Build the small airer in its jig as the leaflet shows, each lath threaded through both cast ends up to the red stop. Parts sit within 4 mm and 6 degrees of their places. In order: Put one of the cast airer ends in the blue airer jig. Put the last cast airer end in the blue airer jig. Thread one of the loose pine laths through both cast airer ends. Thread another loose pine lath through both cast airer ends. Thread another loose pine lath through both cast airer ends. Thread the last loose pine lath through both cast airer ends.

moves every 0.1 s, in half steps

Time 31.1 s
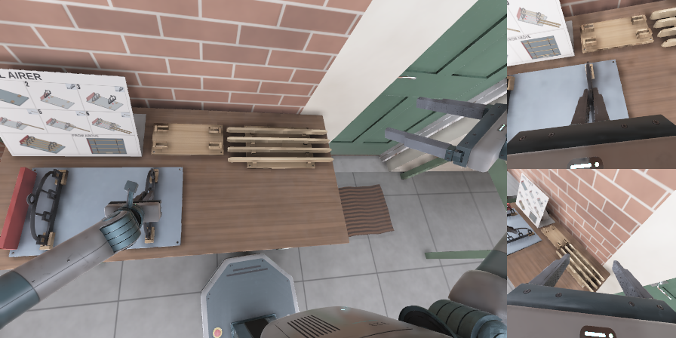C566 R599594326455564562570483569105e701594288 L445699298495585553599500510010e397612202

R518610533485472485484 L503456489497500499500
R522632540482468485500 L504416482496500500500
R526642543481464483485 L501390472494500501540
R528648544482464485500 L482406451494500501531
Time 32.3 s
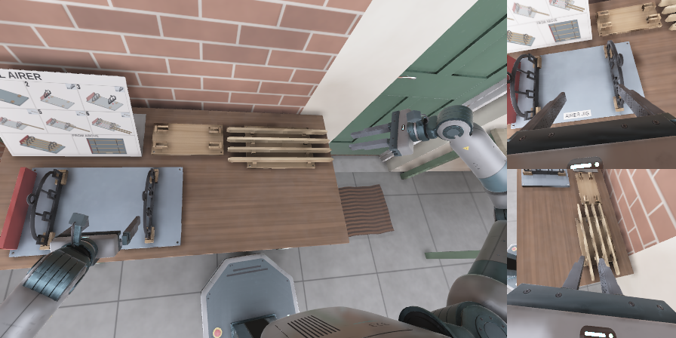C566 R610660346449584517521493598034e708622280 L427691274495587550600500510128e403617161

R534652534492468493500 L491558500
R535652531492468493500 L502544504
R534652529493468492500 L506528503
R535648527494470494500 L510512501
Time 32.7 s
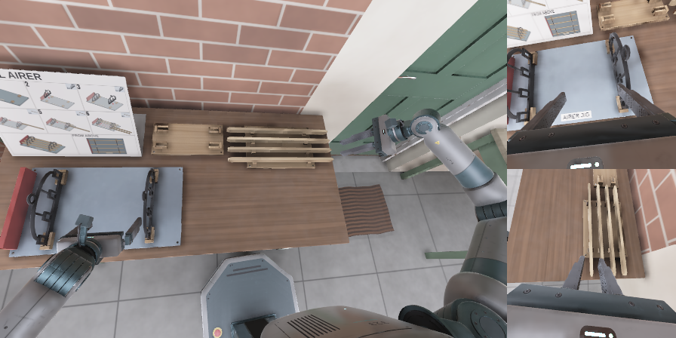C566 R615681351450586505506497600034e704631283 L426698274495587550599500510128e402617163

R533640523494472494500 L512502500
R528618519495478496500
R523590513498482496500
R515554508
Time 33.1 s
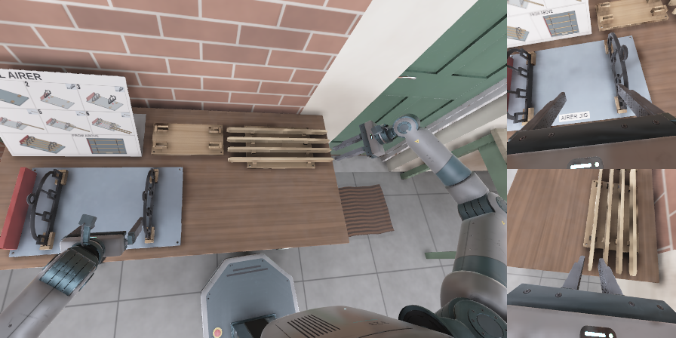C566 R619701354452588495491500600034e699639286 L427699275495587550599500510128e402617164

R508526502
hold
hold
hold
hold
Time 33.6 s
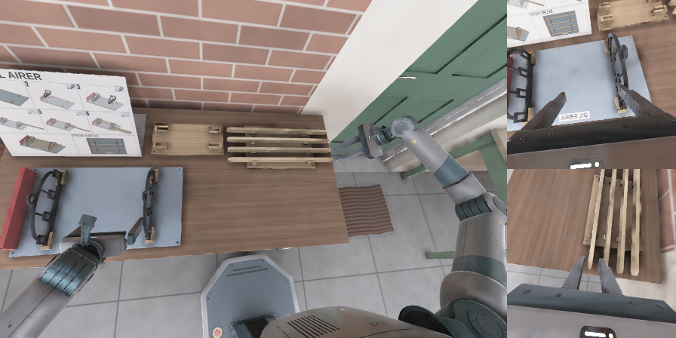C566 R620704355452588495490500599034e698640286 L427699275495587550599500510128e402617164

hold
hold
R503496496
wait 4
R495510498
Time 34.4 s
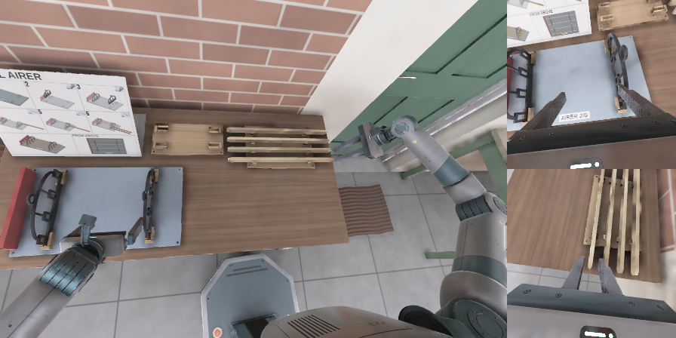C566 R620703354452588495490500599034e698640286 L427699275495587550599500510128e402617165

R486524499
R476542497
R470552496
R468556495e477524512
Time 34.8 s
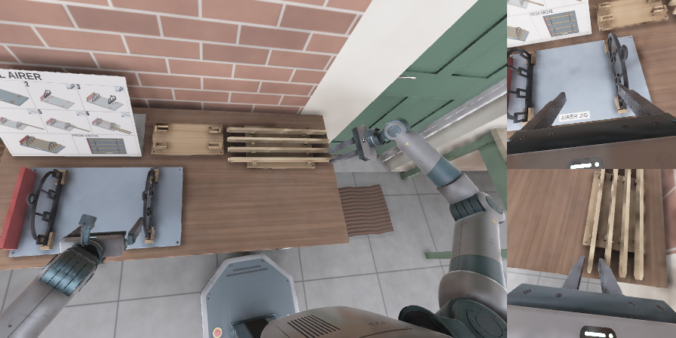C566 R617709354453588495490500599034e696642287 L427699275495587550599500510128e402617165

R468556495
R472550495
R479542495
R486526496
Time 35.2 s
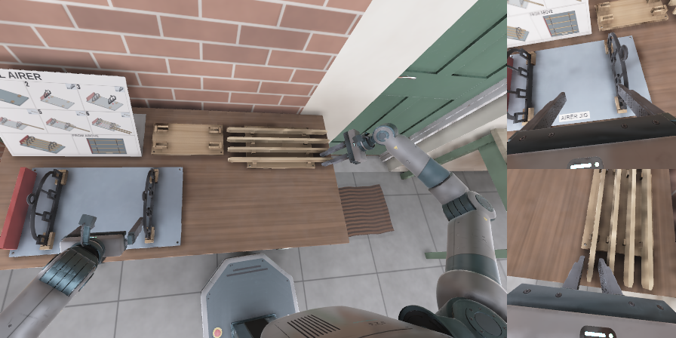C566 R613717354453588495490500599034e693646288 L427699275495587550599500510128e402616165

hold
hold
R501500497500500500466
hold
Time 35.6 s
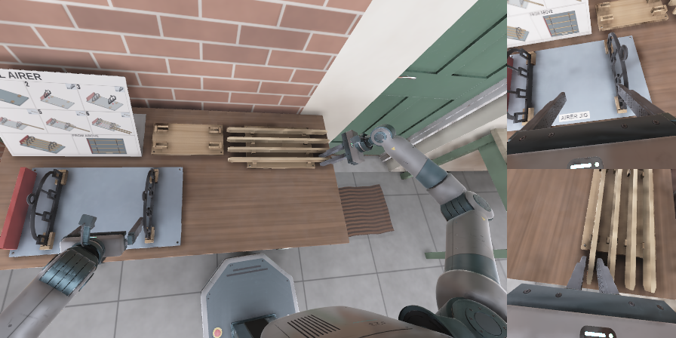C566 R612719354452588495490500599012e693647288 L427699275495587550599500510128e402616165

hold
hold
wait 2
R502482499
R502466499
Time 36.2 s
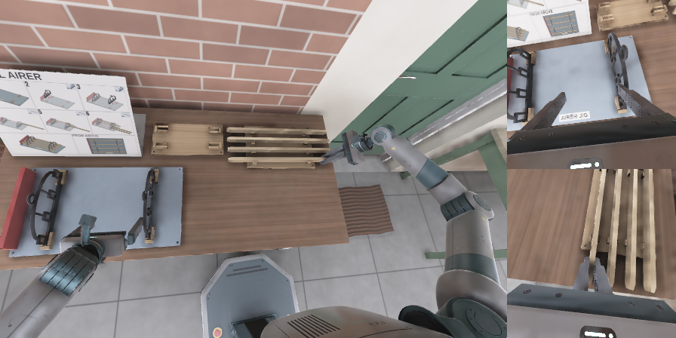C566 R612718354453588495490500599011e693647288 L427699275495587550599500510128e402616165

R500448500
R500442500
R499452498
hold
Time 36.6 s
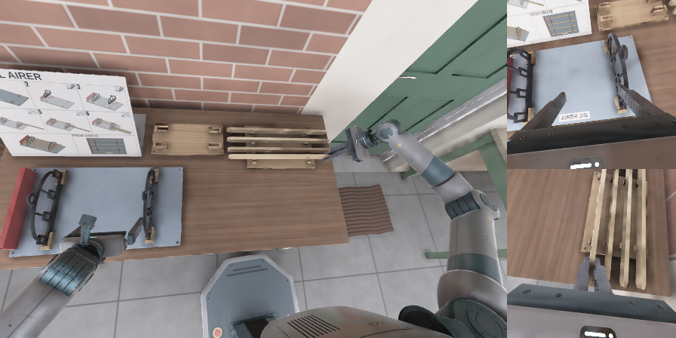C566 R612710354453588495490500599011e694644289 L427699275495587550599500510128e402616165

hold
hold
hold
hold
R485498490501500502500
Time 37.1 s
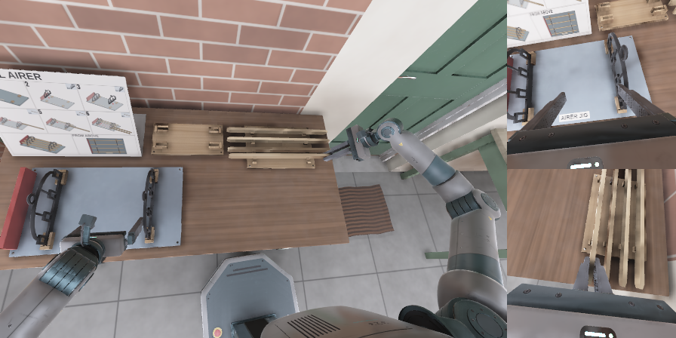C566 R612709354453588495490500599011e694643289 L427699275495587550599500510128e402616165

R467500481
R439502467
R414502456
R395502446
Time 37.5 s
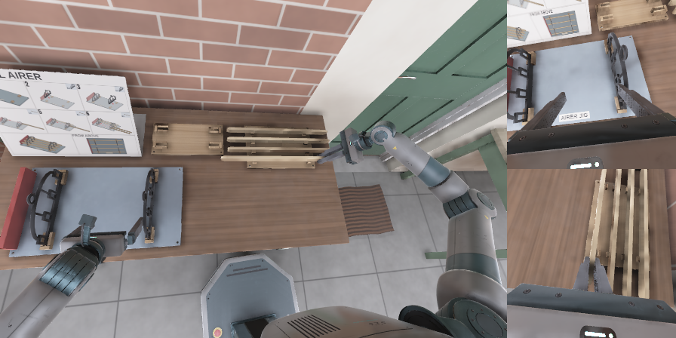C566 R605710350453588496490499599011e693644289 L427699275495587550599500510128e402616165

R382502439
R377504437499498503500
R373504435
R374504436
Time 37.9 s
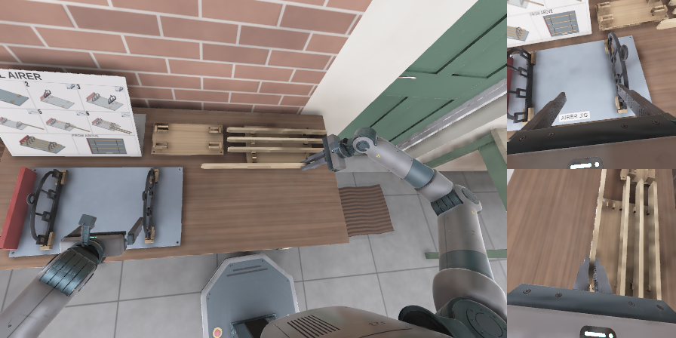C566 R586711341453588495489500599011e686648293 L427699275495587550599500510128e402616165

R375502438e435526535
R378504448
R381502458
R386504471
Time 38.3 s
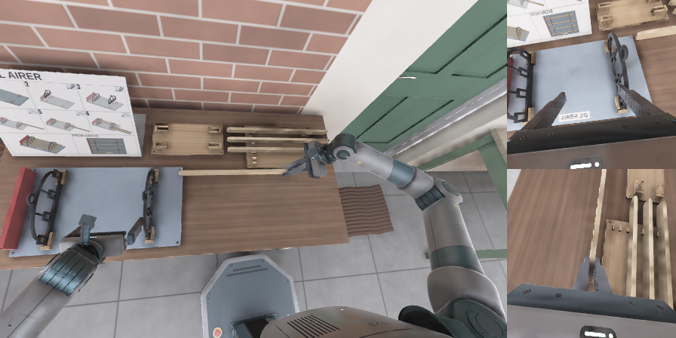C566 R565712333453588495489500599011e676652299 L427699275495587550599500510128e402616165

R393502479
R410502485
R430502488 L504498498
R457500492
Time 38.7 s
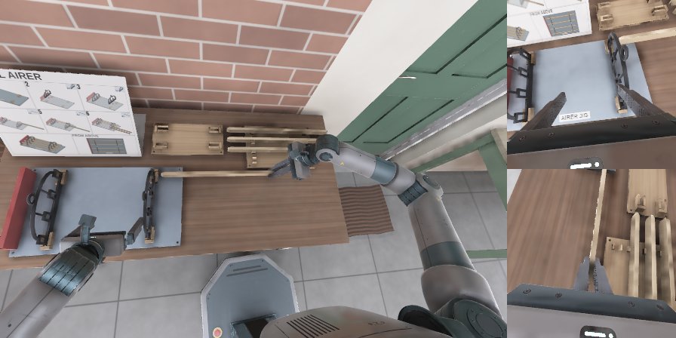C566 R552713331453588495489500599011e664656304 L427699275495587550599500510128e402616165

hold
hold
R499498498
hold
hold
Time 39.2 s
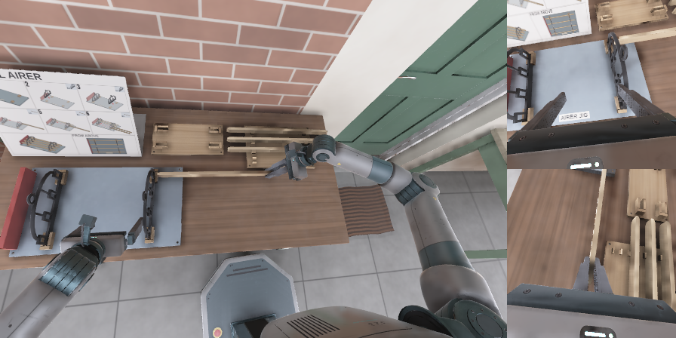C566 R549713330452588495489500599011e661656304 L427699275495587550599500510128e402616165

R494498501
R488500502
R479500503
R474500498
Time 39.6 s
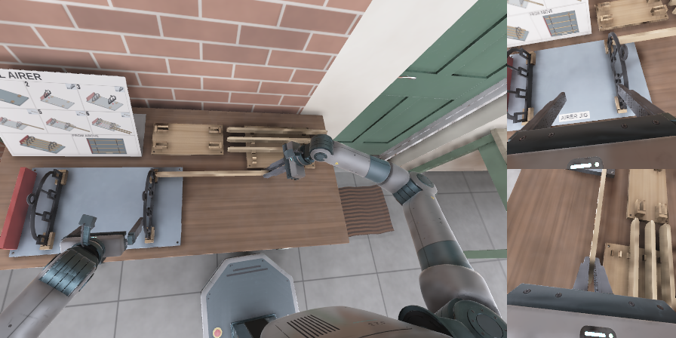C566 R548713330452588495489500599011e660657305 L427699275495587550599500510128e402616165

R467498498501502502500
R458496493
R441496491
R422496490
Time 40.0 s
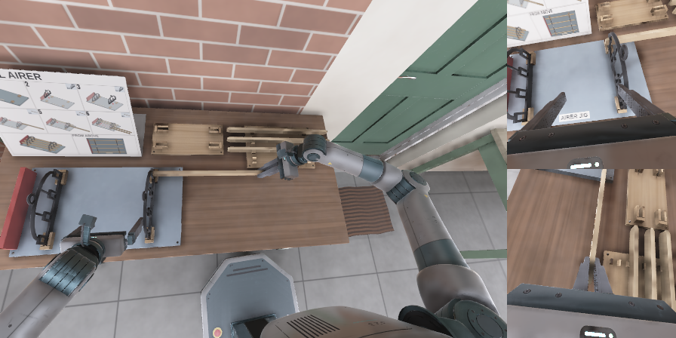C566 R541713330452588495490500599011e655658306 L427699275495587550599500510128e402616165

R396496488
R376498486
R362496484
R356498483
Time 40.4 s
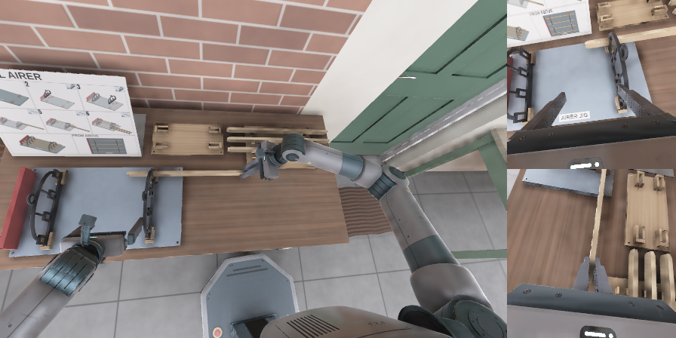C566 R521713328452588495490500599011e638659310 L427699275495587550599500510128e402616165

R355496481
R355496481
R355496481
R355496481
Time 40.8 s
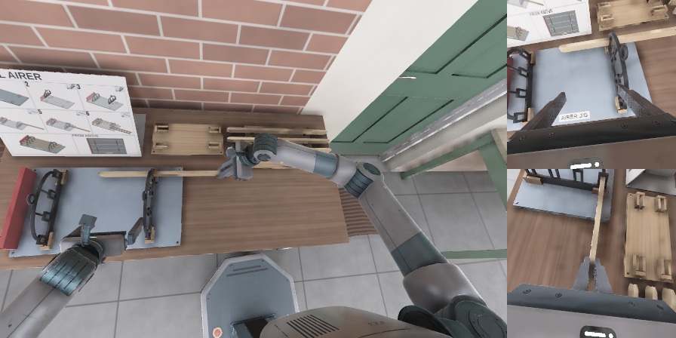C566 R499713326452588495490500599011e617659311 L427699275495587550599500510128e402616165

R359498483
R368498483
R392498486
R419496489
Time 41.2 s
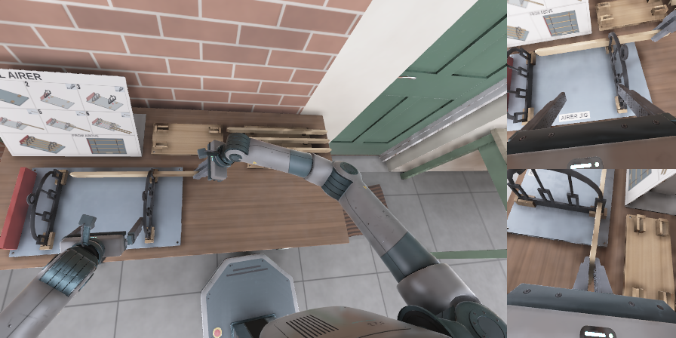C566 R479713323452588495490500599011e596657308 L427699275495587550599500510128e402616165

R452496492
hold
hold
R499496498
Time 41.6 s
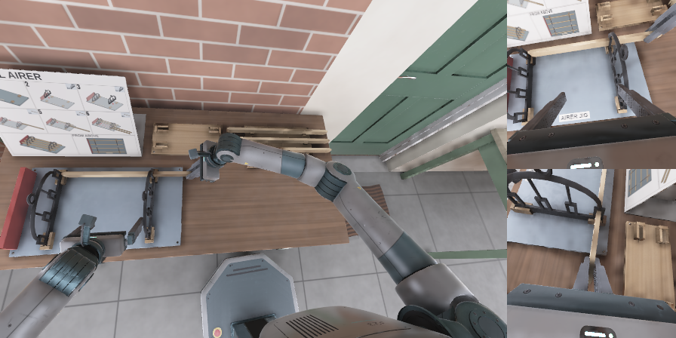C566 R474713323452588496490499599011e590656307 L427699275495587550599500510128e402616165

hold
hold
R496498497
R489498497
R482498496
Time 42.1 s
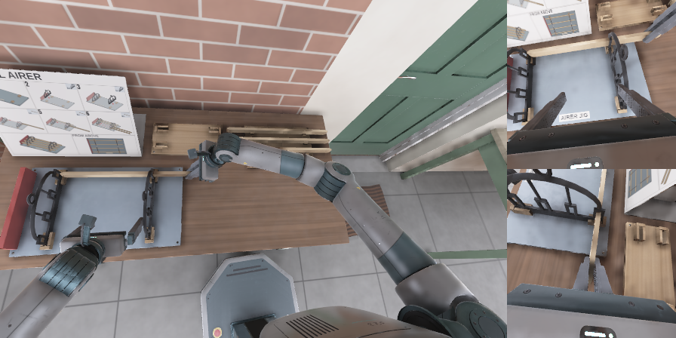C566 R473713323452588495490500599011e589656307 L427699275495587550599500510128e402616165

R475498496
R467496493
R459496492
R446496493
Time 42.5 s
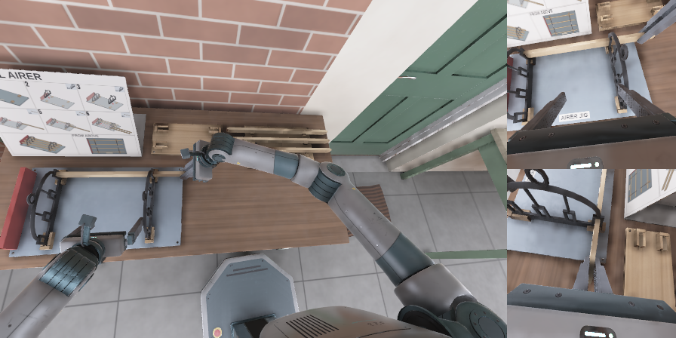C566 R469713322452588495490500599011e584655305 L427699275495587550599500510128e402616165

R434496492
R425496491
R422496490
R432496492
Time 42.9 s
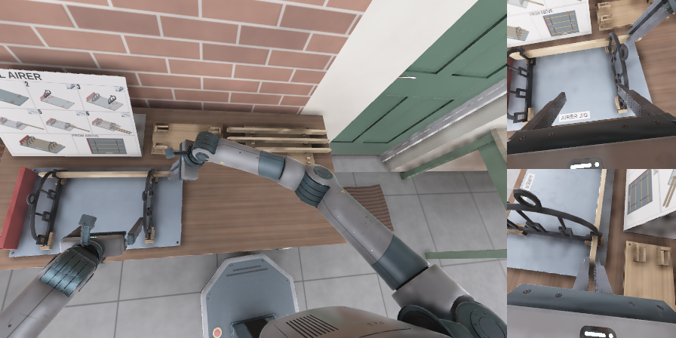C566 R456713321452588495490500599011e572652301 L427699275495587550599500510128e402616165

R449496494
R463496495
R476496497
R485496497
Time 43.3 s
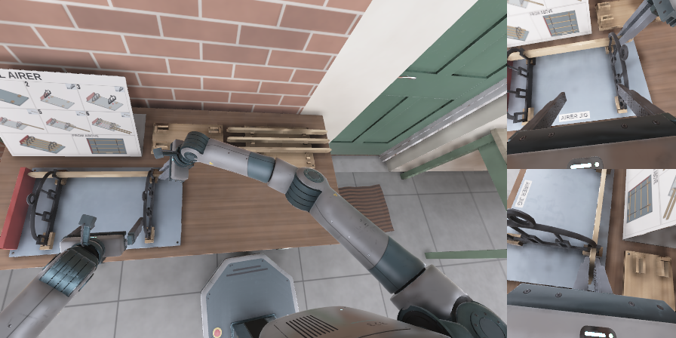C566 R450713321452588495490500599011e564649297 L427699275495587550599500510128e402616165

hold
hold
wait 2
R501498497
hold
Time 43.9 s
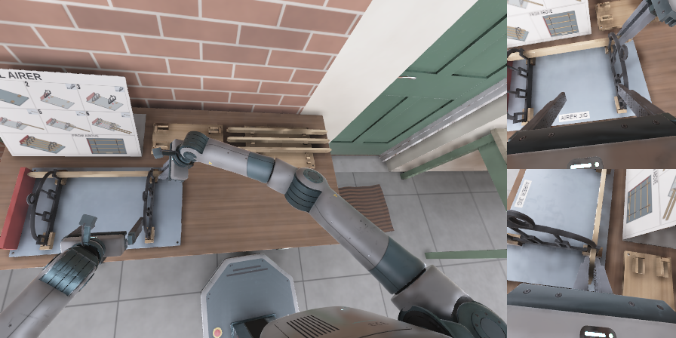C566 R450713321452588495489499599011e563649296 L428699275495587550599500510128e402616165

hold
hold
R501498497500500500523
hold
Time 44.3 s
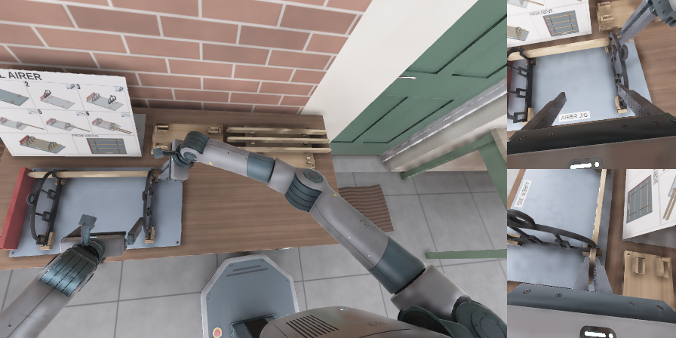C566 R450713321452588495489499599022e563649297 L427699275495587550599500510128e402616165

R501498497
hold
R511492499
R525482500
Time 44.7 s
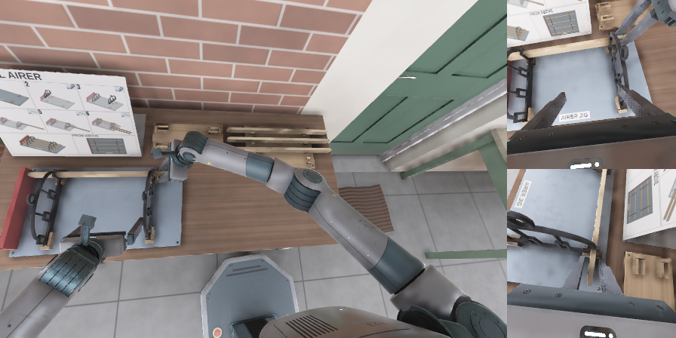C566 R450713321452588495489499599034e563649296 L427699275495587550599500510128e402616165

R547468502
R578454505
R608450514
R632456521
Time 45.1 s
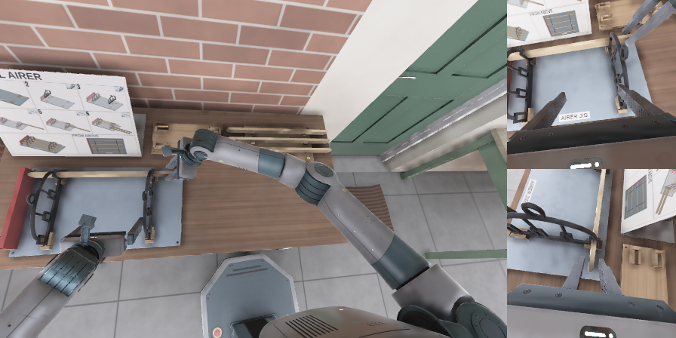C566 R457709321452588496490499599034e574649303 L427699275495587550599500510128e402616165

R646468530
R652480533498500501500
R654490537
R655494538
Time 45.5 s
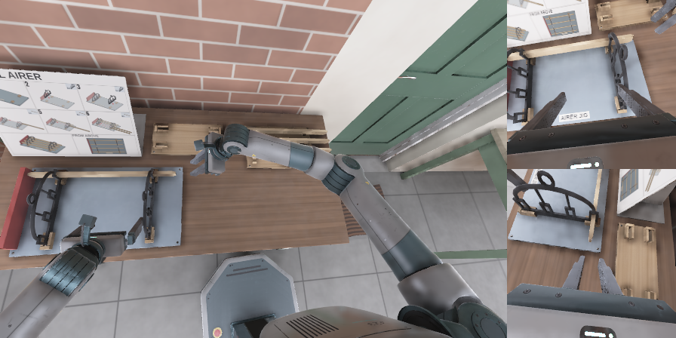C566 R481704327452587496490499600034e597651312 L427699275495587550599500510128e402616165

R654498541e639516517
R654498541
R656500540498498501500
R656498540
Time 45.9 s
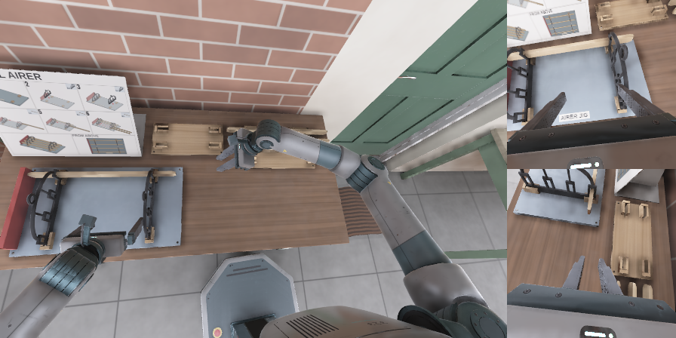C566 R504704333451587496490499600034e619653314 L427699275495587550599500510128e402617165

R656498540
R654498541
R654498541
R654500541
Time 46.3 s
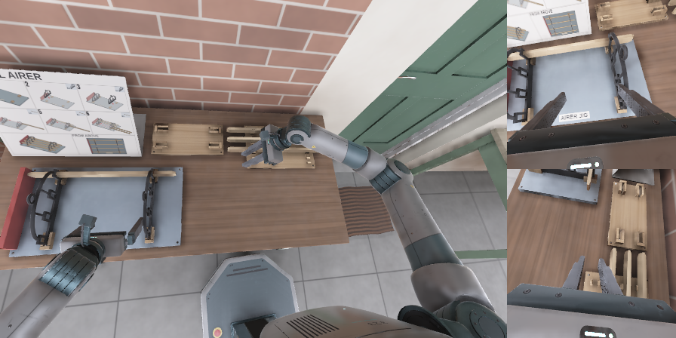C566 R528704340451587496490499599034e640653313 L427699275495587550599500510128e402617164

R654498539
R654498539
R654498539
R654498541
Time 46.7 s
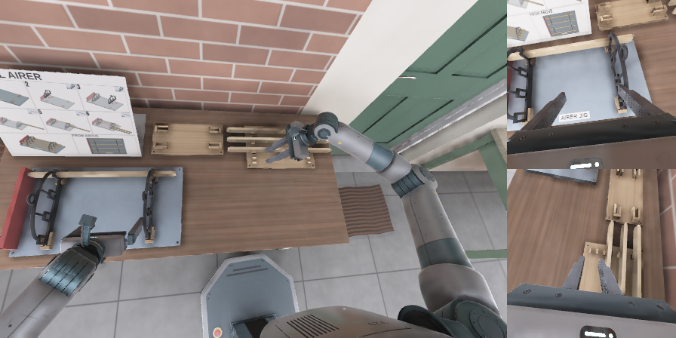C566 R548704346451587495489499599034e658651308 L427699275495587550599500510128e402617164

R654498541
R654498541
R654498541499500503500
R654498541
